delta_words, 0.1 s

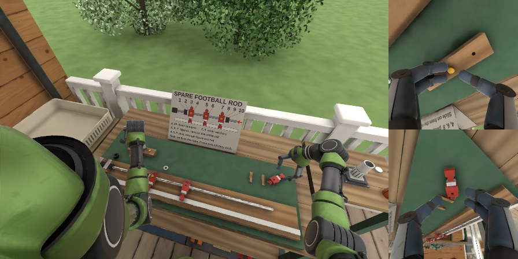R 429 750 419, -31 94 -15, 41 -1 -91, 42, tips 0 -30 145, 12 29 146, -12 29 146. L -301 789 595, 0 100 0, -54 0 84, 18, tips 0 18 129, 12 -17 131, -12 -17 131. Base. Head 29 47. Camera 837, 0 73 68, 100 0 0

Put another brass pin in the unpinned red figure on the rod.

R right 0i500500500m500500500 L down 11 tipaway 0 open 1t500500500i500500500m500501500 B500500500
